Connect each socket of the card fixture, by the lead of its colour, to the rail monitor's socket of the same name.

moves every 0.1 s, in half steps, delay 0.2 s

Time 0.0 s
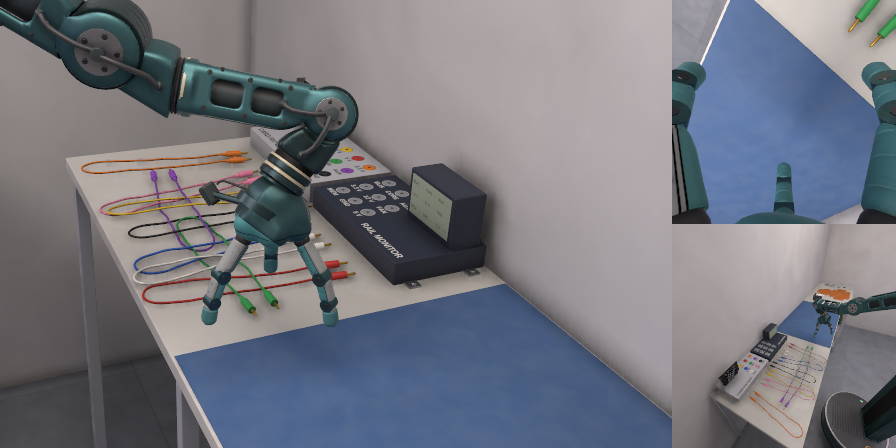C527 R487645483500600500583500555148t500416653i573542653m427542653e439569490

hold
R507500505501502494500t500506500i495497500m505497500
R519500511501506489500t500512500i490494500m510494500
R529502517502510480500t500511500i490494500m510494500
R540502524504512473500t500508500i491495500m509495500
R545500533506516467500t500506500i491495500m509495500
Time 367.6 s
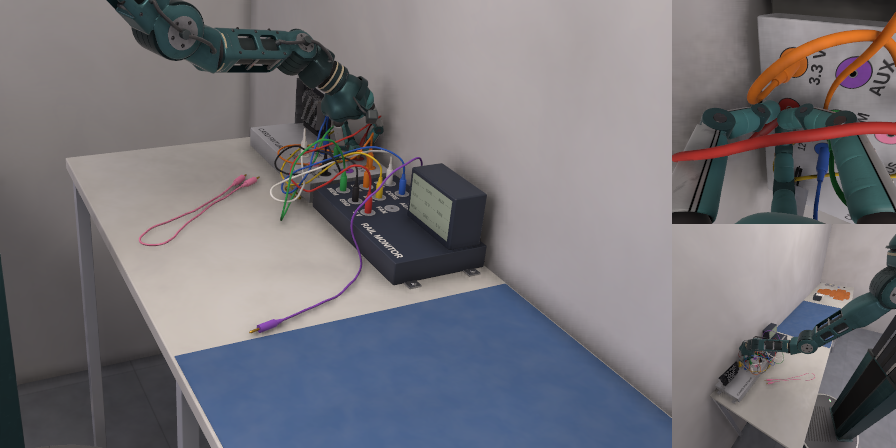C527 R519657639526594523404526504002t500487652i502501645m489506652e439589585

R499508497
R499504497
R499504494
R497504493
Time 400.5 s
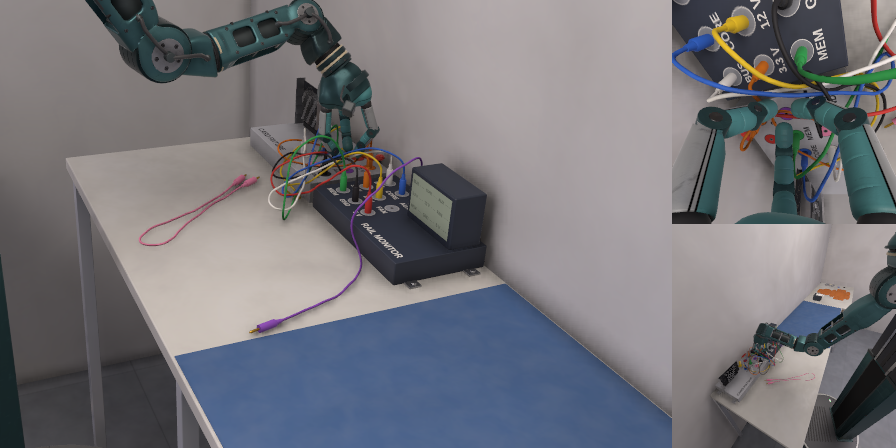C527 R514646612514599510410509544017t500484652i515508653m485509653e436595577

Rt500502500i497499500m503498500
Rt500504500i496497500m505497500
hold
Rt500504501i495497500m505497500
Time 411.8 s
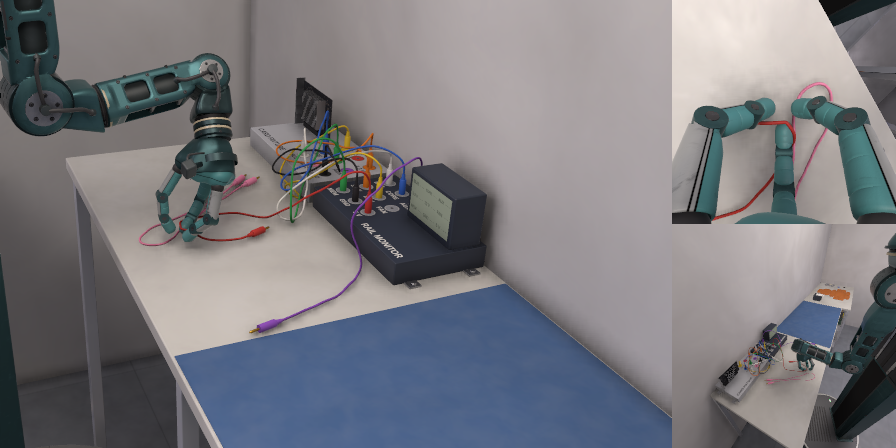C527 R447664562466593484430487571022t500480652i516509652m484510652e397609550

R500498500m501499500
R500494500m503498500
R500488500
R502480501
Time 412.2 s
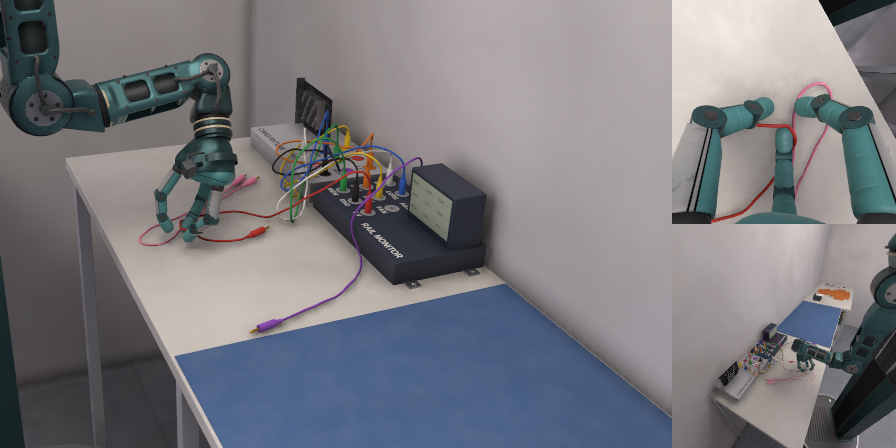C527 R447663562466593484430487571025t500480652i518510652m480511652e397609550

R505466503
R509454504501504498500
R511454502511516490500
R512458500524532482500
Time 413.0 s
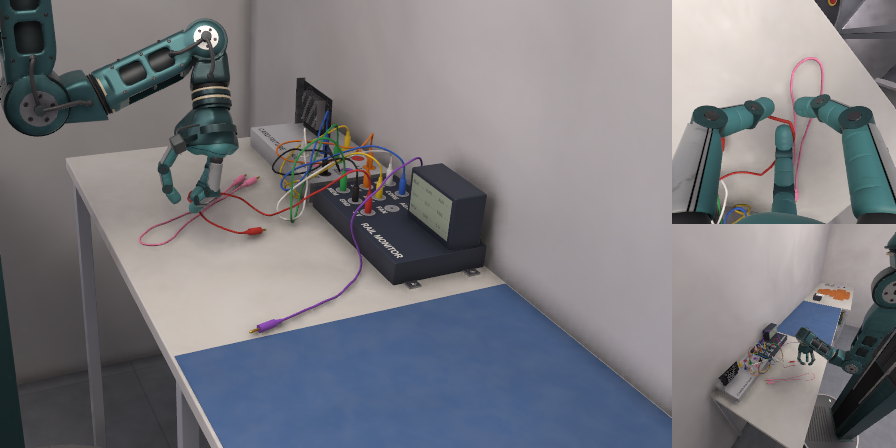C527 R450650563476597505446483582023t500480653i517510652m483510652e396608549

R509488501539574485500t500504498i495497498m504498498
R511492502538574489500t500501500i499499500m501499500
R512494503538574493500t500503499i496498498m504498498
R515494503537576498500t500499501i501501501m499501501
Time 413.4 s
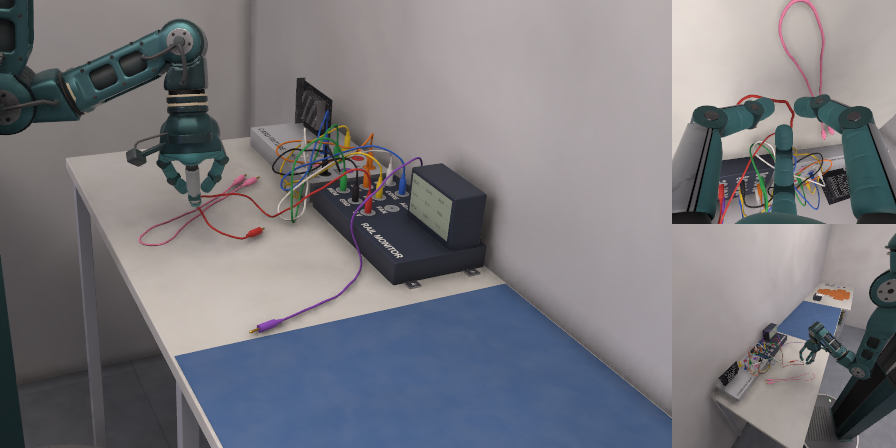C527 R453647564508590542496458591019t500482652i515509652m484509651e384607549

R515498503537576502500
R517500504536576507500
R518504502538576511500
R518506502540574516500
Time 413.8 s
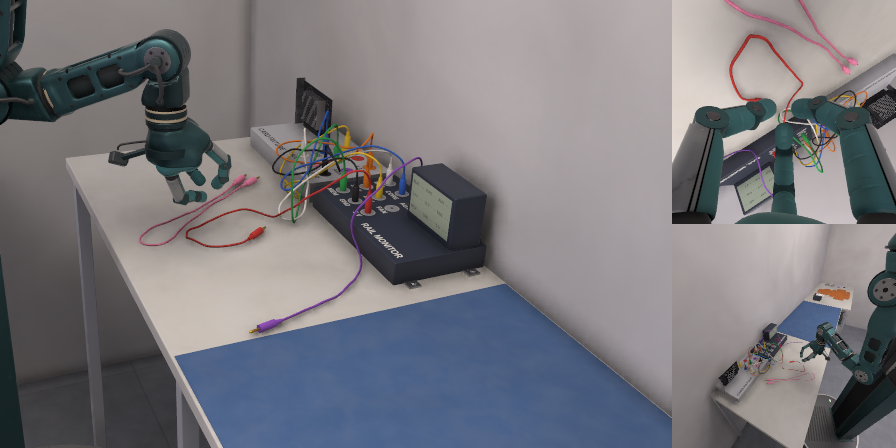C527 R457646565536576553541436565019t500482652i516509652m484509652e379606552

R519510503540572519500
R519512503540570523500
R521516501540568531500
R522518500539564535500
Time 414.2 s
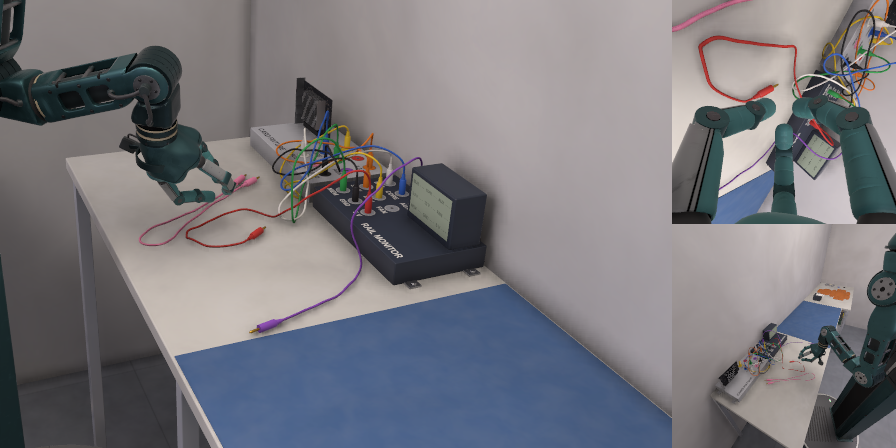C527 R461647565556567548572431512020t500482652i516509652m484509652e378606554

R520520499535554535500
R517522499529540533500
R519524500517520525500
R517524499509502515500
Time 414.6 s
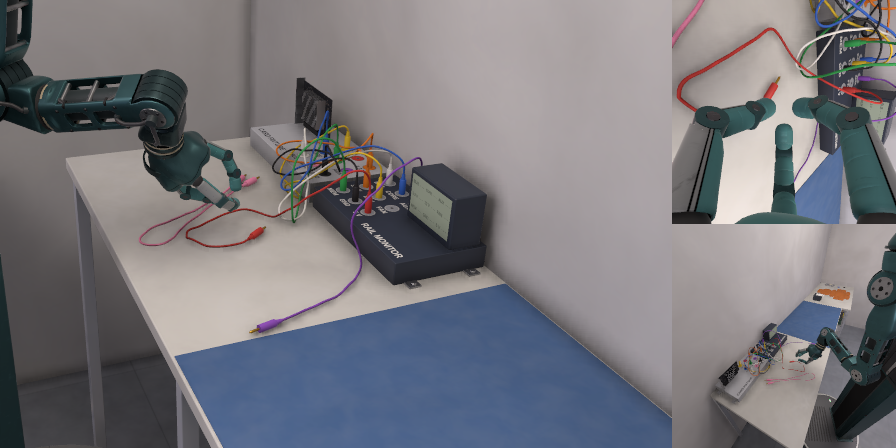C527 R465650565560569541580451466020t500482652i516509652m484509652e382607554

R512516500503496507500
hold
hold
hold
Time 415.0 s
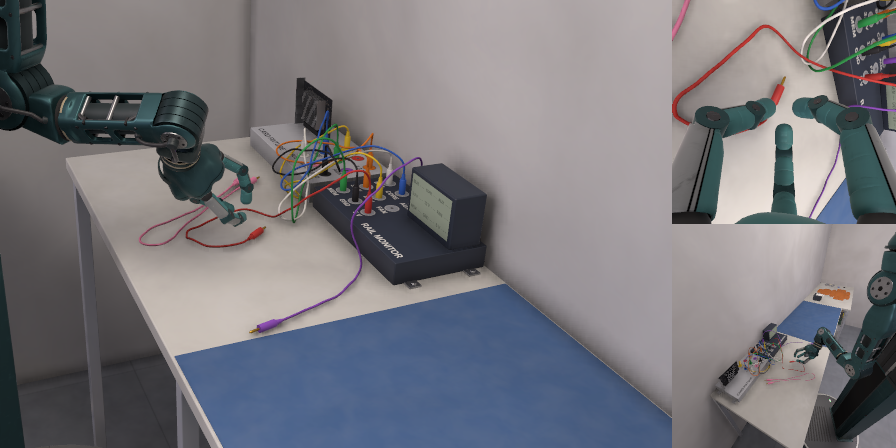C527 R469655565553573543583465456020t500482652i516509652m484509652e389608552

R505506503501494498500
R515512507502488497500
R517512506503482495500
R516512505504480493500
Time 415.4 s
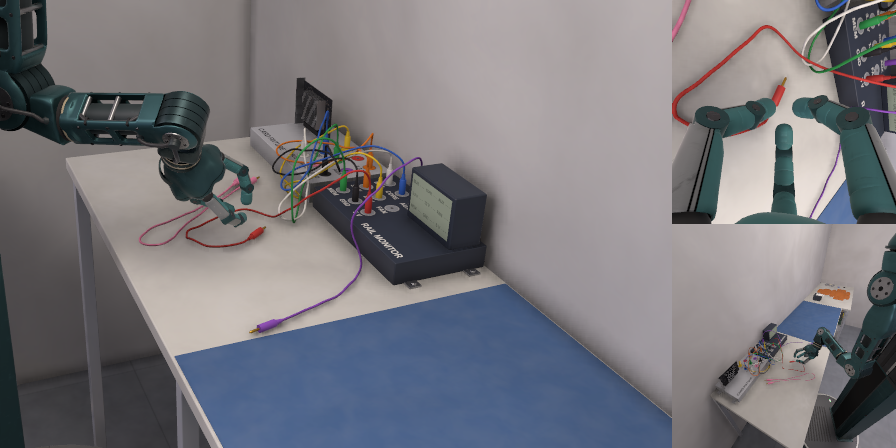C527 R469656566553572545584465459020t500482652i516509652m484509652e391608551

R515514507505478492500
R515514507507476490500
R515518507506476494500
R516522505504480500500
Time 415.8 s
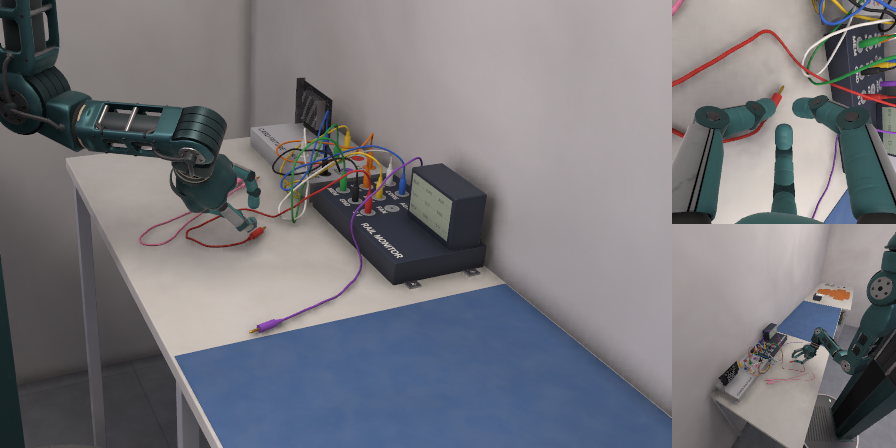C527 R472658568549568554587462469020t500482652i516509652m484509652e396608550

R513524506502488504500
R509522504501494503500
R503518502499498502500
R500512500
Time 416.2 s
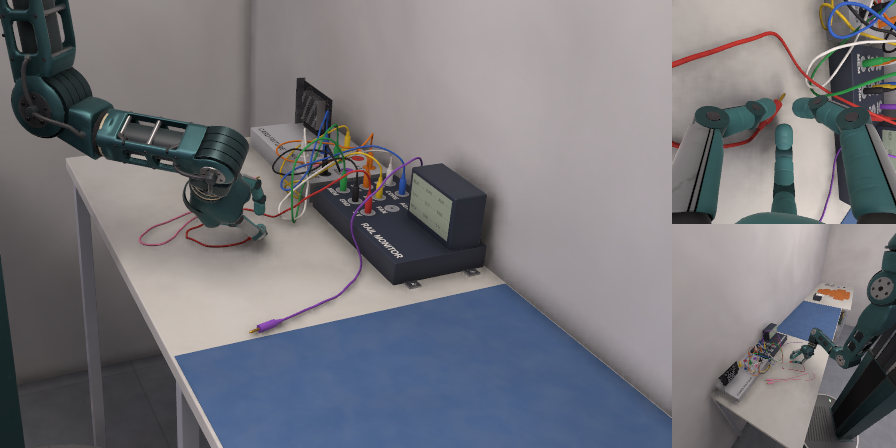C527 R475664569541565563590462481020t500482652i516509652m484509652e405608547

R497510501
R500508500t500503500i498499500m502499500
R501506498t500505500i496498500m504498500
R501508498i496497500
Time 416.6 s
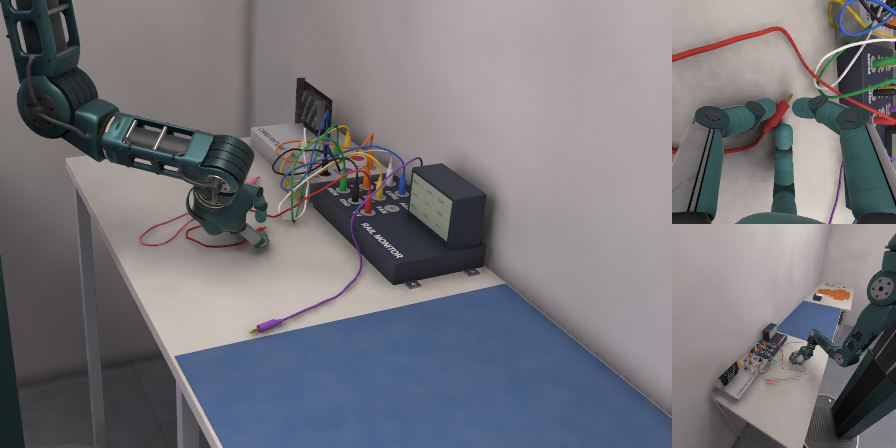C527 R475666569541566564591462481020t500483652i516509652m484509652e406608547

Rt500504500i495497500m504498500
Rt500499500i499499499m501500500
Rt500503498i496498497m505497497
R499508502t500505497i494496495m508495495
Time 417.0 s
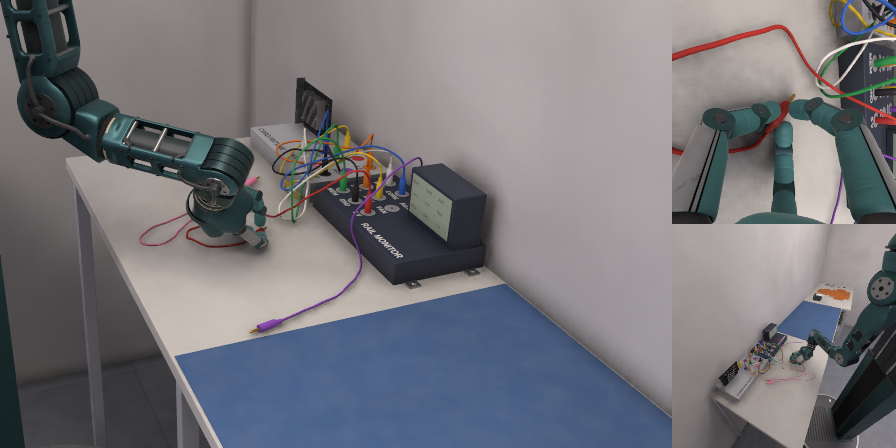C527 R476666569541565564590462481011t500487652i512507653m487508652e406608547

Ri494497497
R500504500
R500498500m506496497
R500490500499502502500
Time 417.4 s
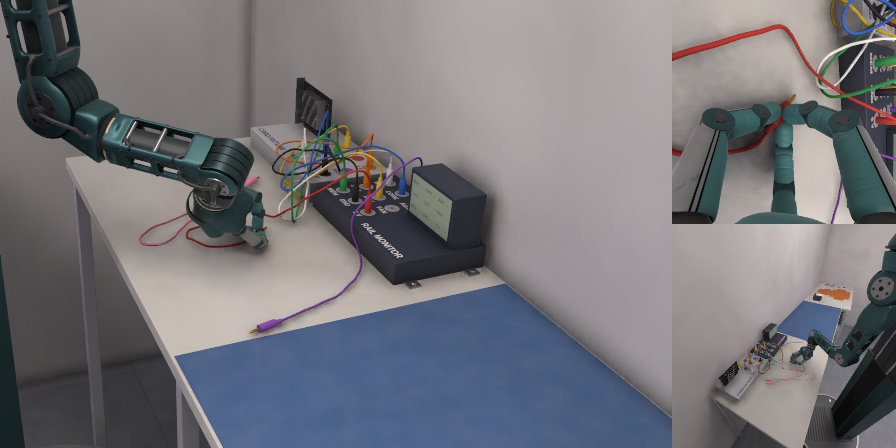C527 R476667569541565564590462481005t500488651i506503649m488507651e406608547

R502478501500506500500i501501501m505497498
R503470499500508500500t500502499i504502502m503498499
R501480498500506500500m502498499
R500492500
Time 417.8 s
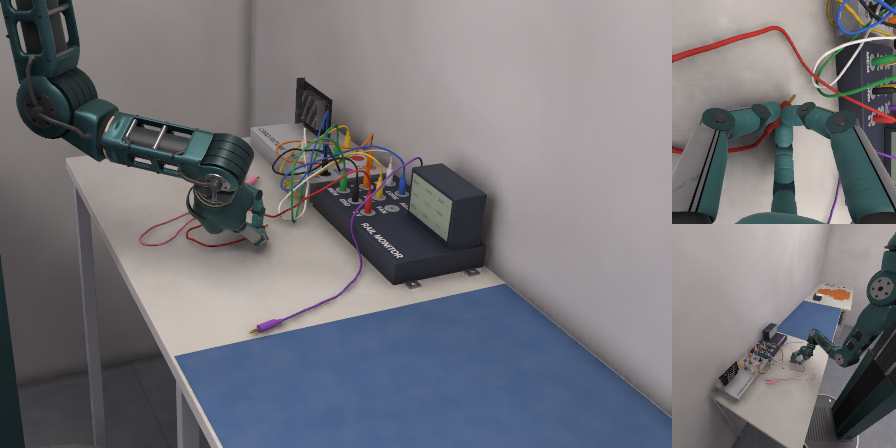C527 R476665569542566562590462479005t500487651i505503649m488507652e405608548

hold
hold
R513490499503510499500
R523478494503522499500
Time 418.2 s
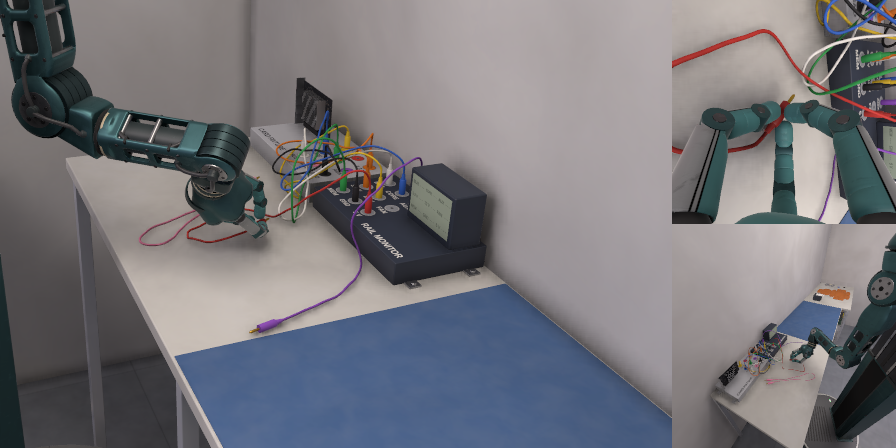C527 R476662569544566561590462477008t500487651i508505650m487507652e404608548

R530474491500530500500
R533476486500532500500
R546478473500532500500
R559480460500530500500
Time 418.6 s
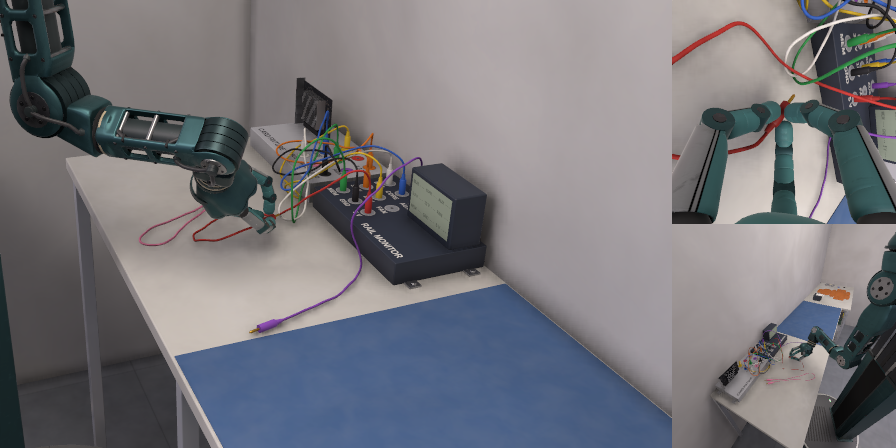C527 R481658567553566553585462462008t500487651i508505650m487507652e402608548

R570484450500526500500
R575488446501524498500
R574490452501522498500
R571492460500520500500
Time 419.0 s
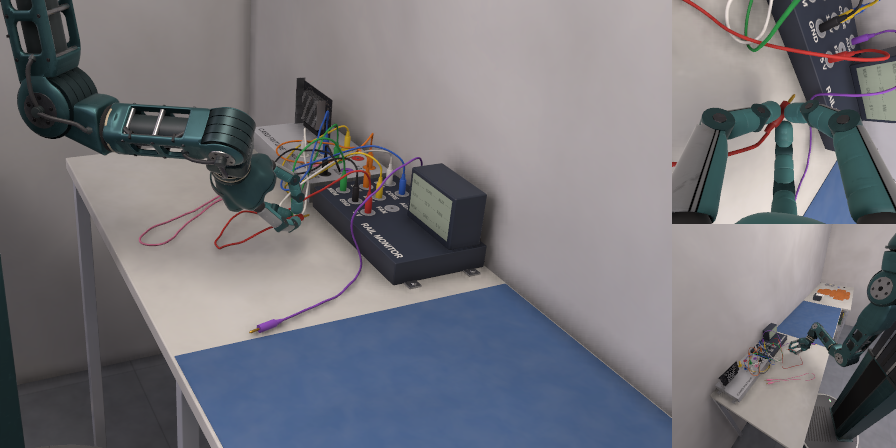C527 R495654558563566541575462445008t500487651i508505650m487507652e410607545

R567496477
R563500491500506500500
R557502504
R548504510
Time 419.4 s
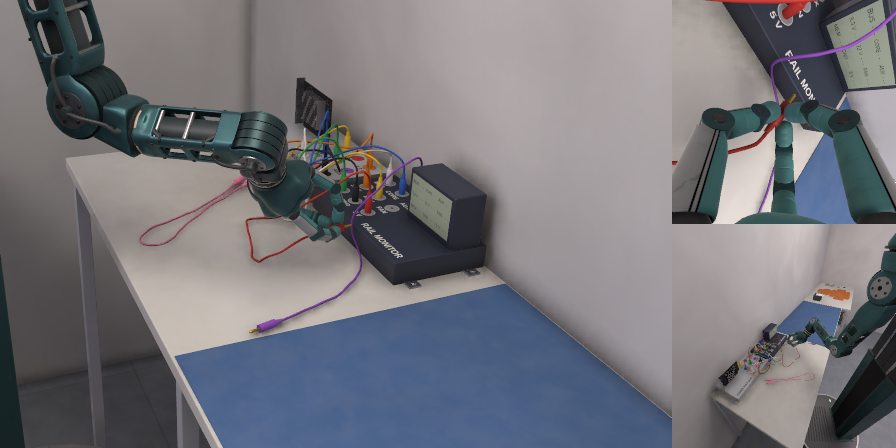C527 R510652551568565534568463437008t500487651i508505650m487507652e422604541

R536508511
R525512509
R514516504
R506514502
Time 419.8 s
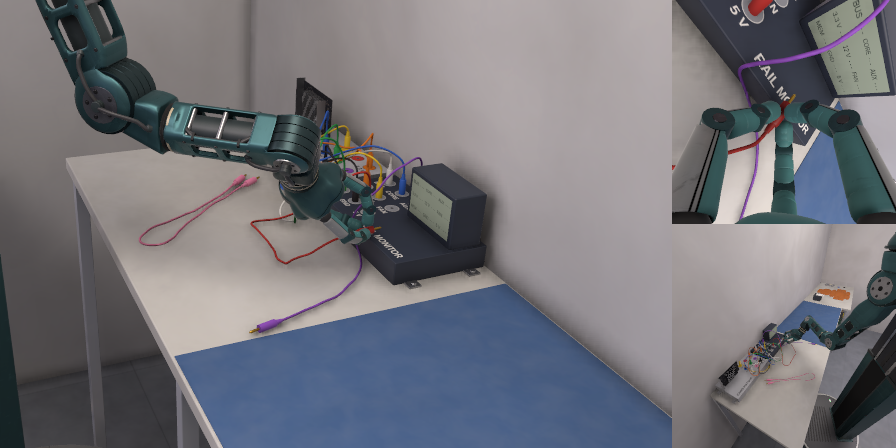C527 R519654552568565534567463436008t500487651i508505650m487507652e429602540

R500512500
R499508502499500497500t500501500
R498506499500500496500m501499500
R498508499502500497500t500499500m499500500
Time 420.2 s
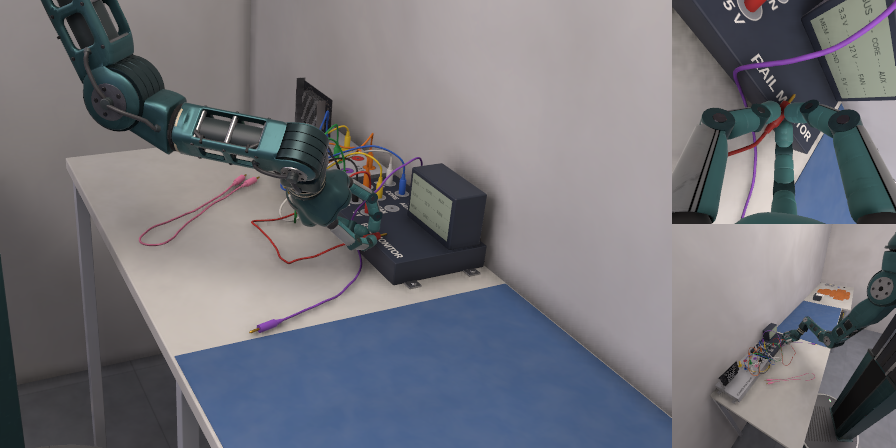C527 R521657553568565534567462436008t500487651i508505650m487507652e431601540

R498508499502500497500t500499500i501501500m498501500
R498510499502500497500t500498500i502501500
R500510500
R500508500
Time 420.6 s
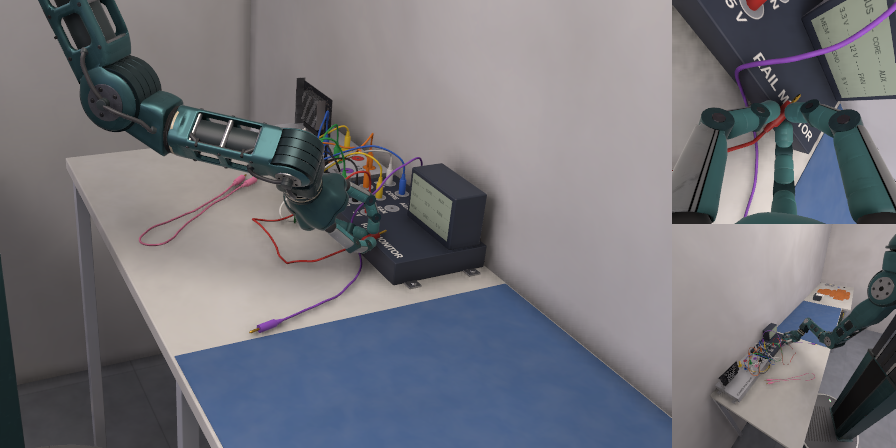C527 R521657553570562535566461436011t500486652i510506651m486508652e430602540

R497504501500500500500
Ri498499499
Ri497498499
Ri496498498
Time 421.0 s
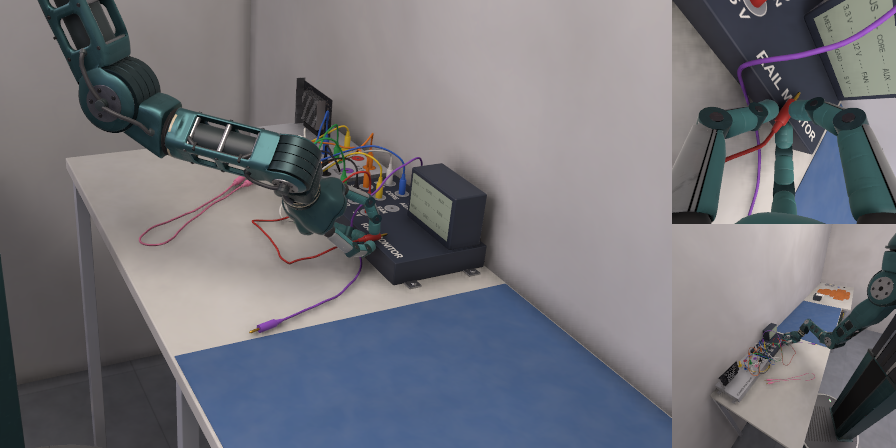C527 R521658553571561535566461436014t500485652i513507651m486508652e430602540

hold
hold
Rt500504501i502501501m503498501
hold
Rt500504500i502501501m504498500
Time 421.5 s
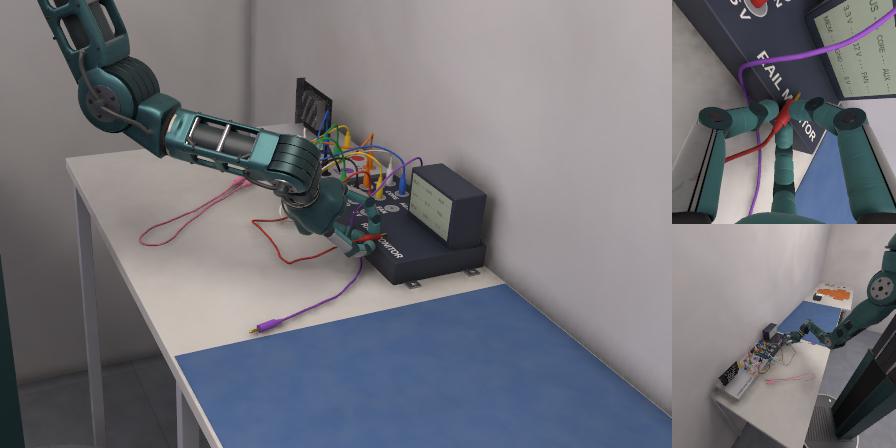C527 R521658553571561535566461436014t500485652i512507651m486508652e430602540

Ri498499499m504498498
Rt500507496i490495495m510494494
Rt500511494i486492493m514492492
Rm513493492
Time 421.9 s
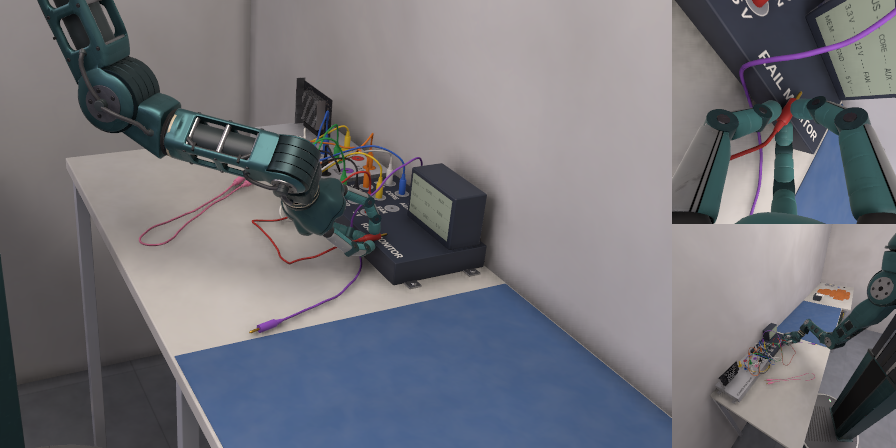C527 R520659553571562535566461436011t500488653i514508651m488507653e430602540

Rt500510494i485492492m515492491
R500500500t500512494i484491491m516491490
Rt500513493i483490490m518491489
R500496500m518491489
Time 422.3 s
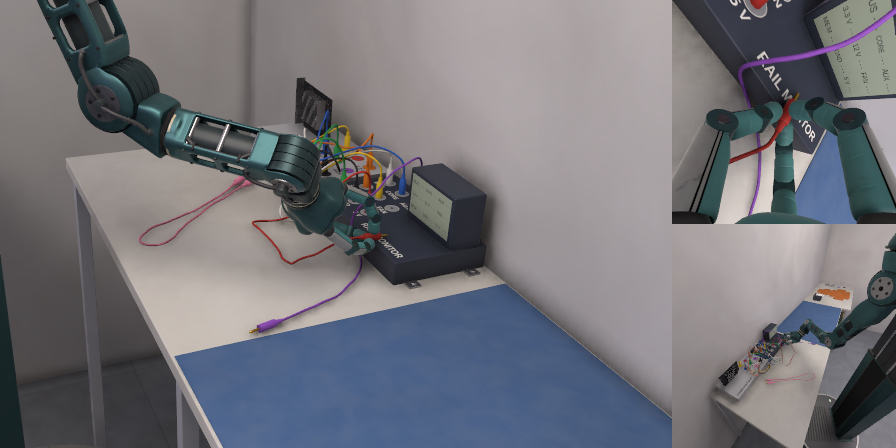C527 R521658553571561535566461436008t500489652i512507651m489506652e430602540

R500490500m518491489
R496480502t500511494i487493492m515492491
R488466504t500509495i491495494m512494493
R477452509497498493500m512494493
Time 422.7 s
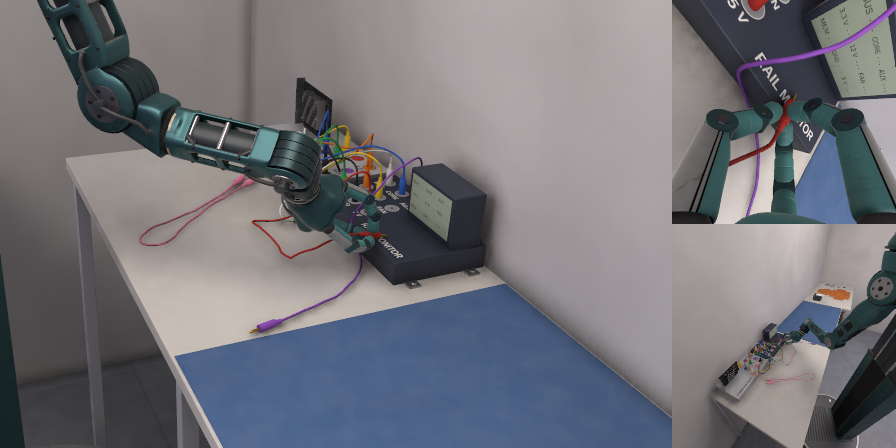C527 R520657553571562535566461436007t500489652i511506651m489506652e429602540

R467438514490494482500m512494493
R457430529481486466500i489494494m513493492
R448432550469474452500t500511494i487493493m515492491
R448440566460460443500t500513493i486492491m517491490
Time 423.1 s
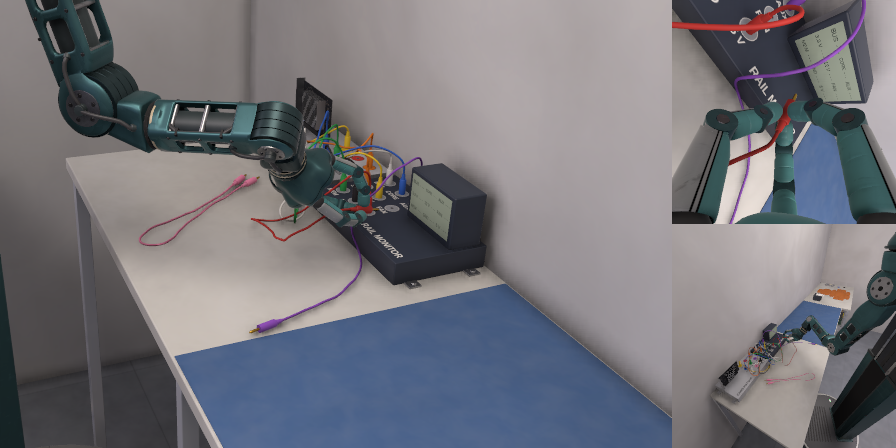C527 R515645555575557534564452440008t500489652i511507650m489506652e422605543

R450452577456452443500i485491491
R456464579454448446500
R459470574453446451500
R467474569452446452500t500512494i487492492m516492491
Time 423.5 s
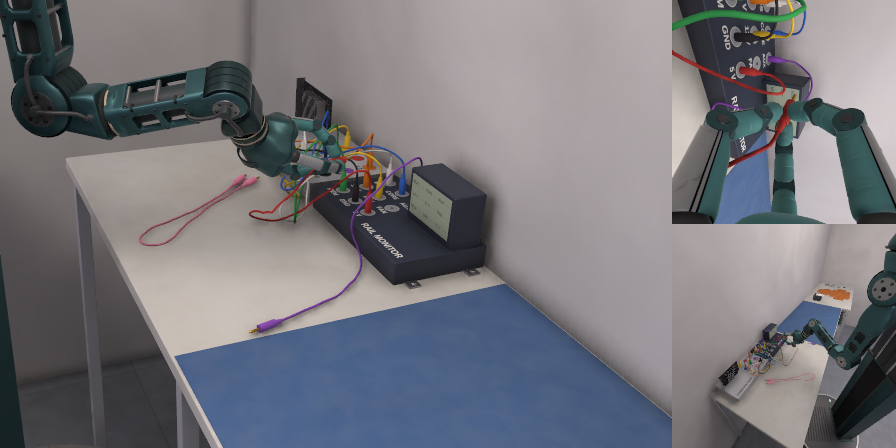C527 R504633570582536544549416478007t500489652i511506650m489506652e403608549

R473478568451444454500t500513493i485491491m517491490
R481482569451444454500t500512494i487492492m516492491
R493488569452444457500t500513493i485491491m517491490
R505494570449444457500t500512494i487492492m516492491
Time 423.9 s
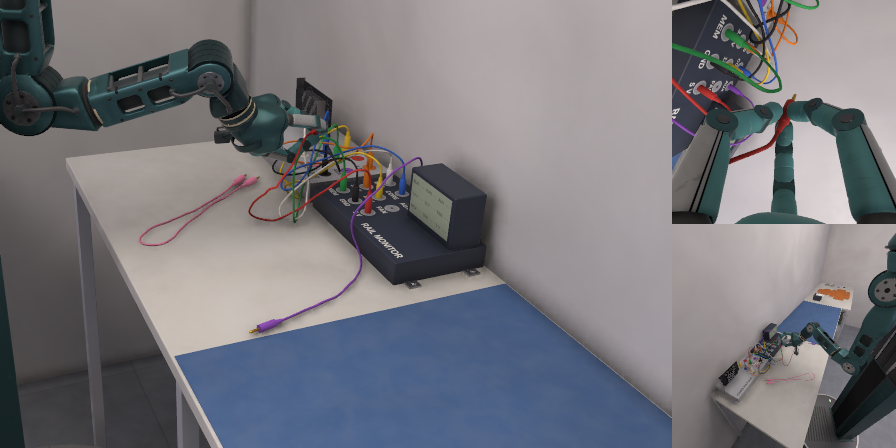C527 R497627588568529567510405531007t500489652i511506651m489506652e395608549

R513498568449444457500t500513492i485491490m517491489
R518500569449446457500m517491489
R519502570446446458500t500513493
R518500571446446458500m517490489
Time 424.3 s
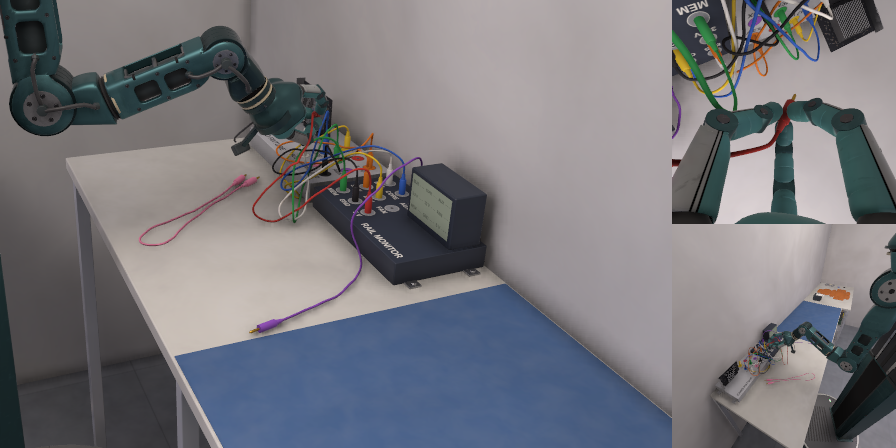C527 R498626601551537578469423556007t500490651i511506651m489506652e400608550

R520498572446448458500
R526498574443450459500
R535498575443452459500
R548498574440452461500
